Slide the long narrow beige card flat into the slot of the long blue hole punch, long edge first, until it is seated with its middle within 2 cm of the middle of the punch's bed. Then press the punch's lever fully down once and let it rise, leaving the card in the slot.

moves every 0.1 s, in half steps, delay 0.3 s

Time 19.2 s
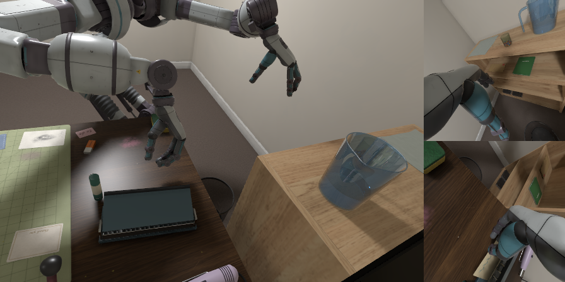C539 R478632382462576447588547505017t522539653i530577654m506577654e367562382 L570584446500600500406500535119t522514652i530370654m506370654e550564567

R464518501508572454500
R468524499508572454500
R472528498508570454500
R478530498505564458500
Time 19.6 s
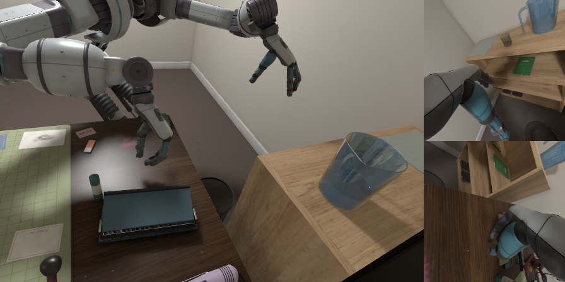C539 R470634384470591472589517458017t522539653i530577654m506577654e350574388 L570584446500600500406500535119t522514652i530370654m506370654e550564567

R486528497505554464500
R492522497504538476500e487516511
R496514498503524486500
R500506500500510494500
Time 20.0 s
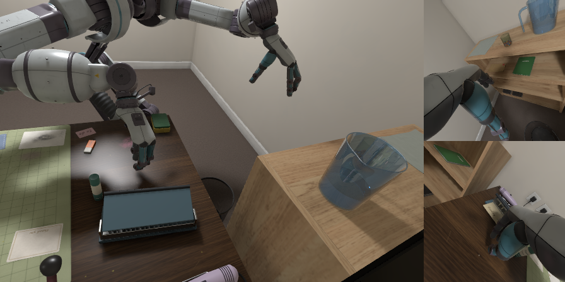C539 R464641385495599490553494415017t522539653i530576654m506577654e337588397 L570584446500600500406500535119t522514652i530370654m506370654e550563567

hold
R500500500500500500500
hold
Rt500501500
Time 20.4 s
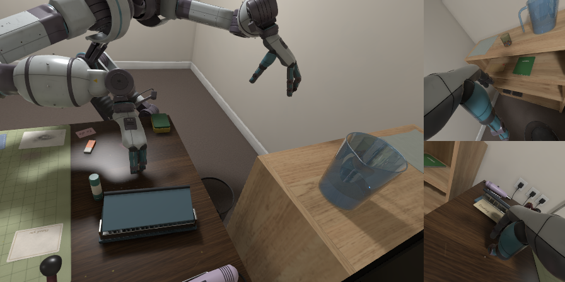C539 R464643384503600492539492408017t522539653i530577654m506577654e336589397 L570584446500600500406500535119t522514652i530370654m506370654e550564567

Rt518508499i501516502m500506503
Rt547527490i503552498m499536507
Rt560548472i505576484m499574498
Rt543563453i506574470m500587481
Rt505565447i505550467m501570470
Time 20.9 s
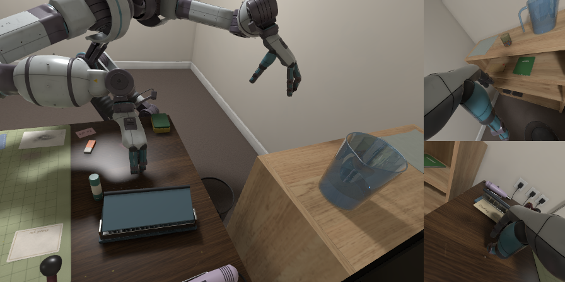C539 R464643384504600492538492408025t543548653i531597657m506588659e336589397 L570584446500600500406500535119t522514652i530370654m506370654e550563567

Rt489543463i503525478
Rt490518485i501506494m501514488
Rt495501501i501495506m501497502
Rt496489514i502482517m501440525
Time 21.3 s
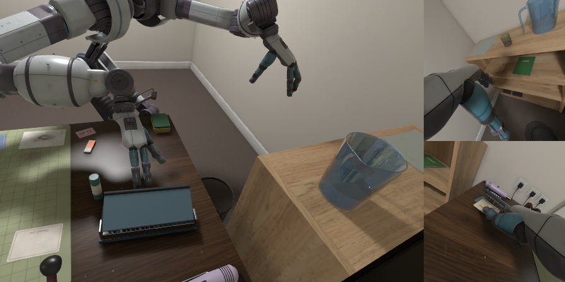C539 R464643384504600492538491408038t585616600i537671626m505678638e336589397 L570584446500600500406500535119t522514652i530370654m506370654e550564567

Rt486482520i503476519m501381500
Rt475476519i503474518m501382449
Rt475482511i502482510m501430430
Rt482492501i500487506
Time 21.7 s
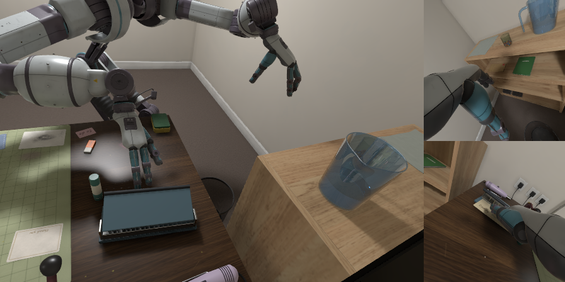C539 R464643384503600492539492408016t574619602i539664634m507647653e336589397 L570584446500600500406500535119t522514652i530370654m506370654e550564567

Rt492496500i499492503m500498485
Rt499496502m500500492
R500502500t500496502m500501494
R502518502
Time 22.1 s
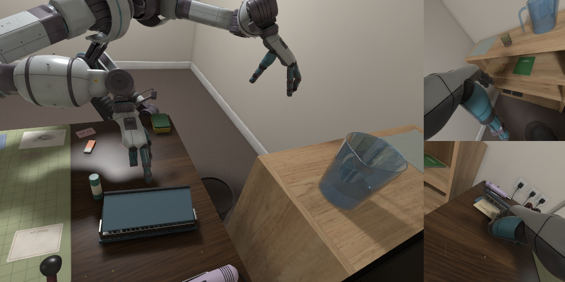C539 R464643384503600492539492408000t545600616i541639648m508549587e336589397 L570584446500600500406500535119t522514652i530370654m506370654e550564567

R504534502t499499500
R506532495m500500499
R505522486
R506510478
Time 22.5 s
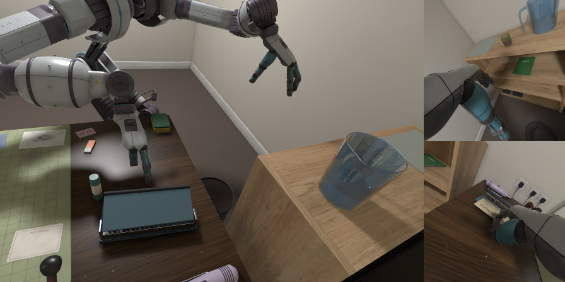C539 R464647385503600492539492408000t545596617i540636649m508550581e337589397 L570584446500600500406500535119t522514652i530370654m506370654e550564567

R506502476
R506500478
R504500480
R503500484
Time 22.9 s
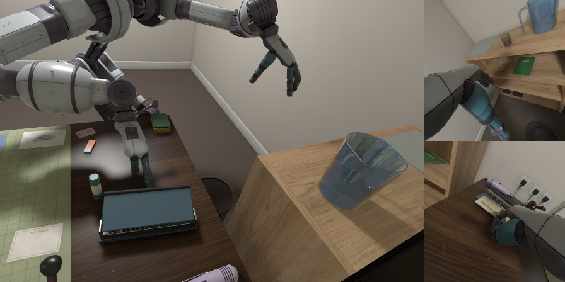C539 R466650381503600492539492408000t544596617i540636649m508550580e338588396 L570584446500600500406500535119t522514652i530370654m506370654e550564567

R503500486
R503500492
R500498498
R498490504
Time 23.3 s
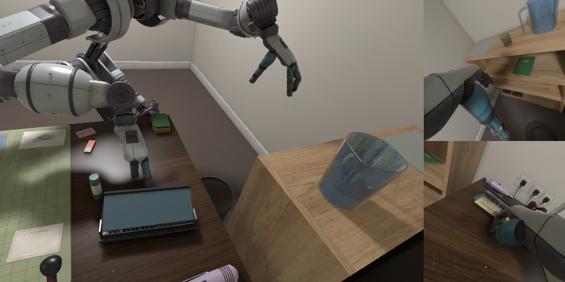C539 R467650377503600492539492408000t544596617i540635650m508550580e339588396 L570584446500600500406500535119t522514652i530370654m506370654e550564567

R497476510500502500500i500502500e498496500
R497452512500504500500e500494498
R497430508500504500500e502496498
R502422496500504500500
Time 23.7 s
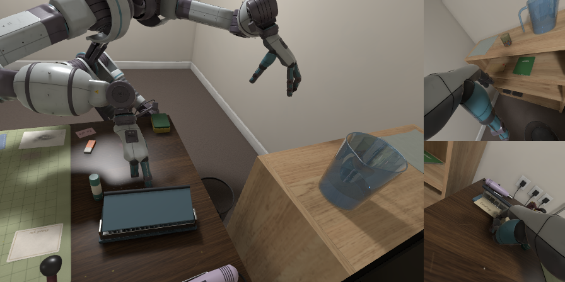C539 R466648377503600492538492408000t544596617i540636649m508550580e338588396 L570584446500600500406500535119t522514652i530370654m506370654e550564567

R506426480500504502500
R511440463500504502500
R516456449500504500500
R516486447500504500500
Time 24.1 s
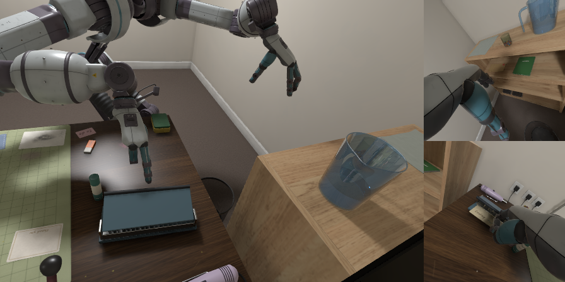C539 R467634378504600492536491407000t544596617i540636650m508550580e339588396 L570584446500600500406500535119t522514652i530370654m506370654e550563567

R514514455
R508524473500502500500
R505520488
hold
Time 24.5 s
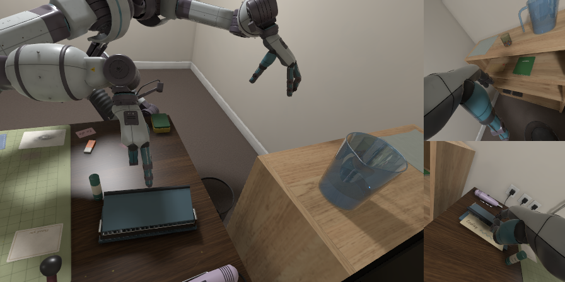C539 R470627367503600492533492406000t544596617i540636650m508550580e343585393 L570584446500600500406500535119t522514652i530370654m506370654e550563567

R500504500
hold
hold
R498510500
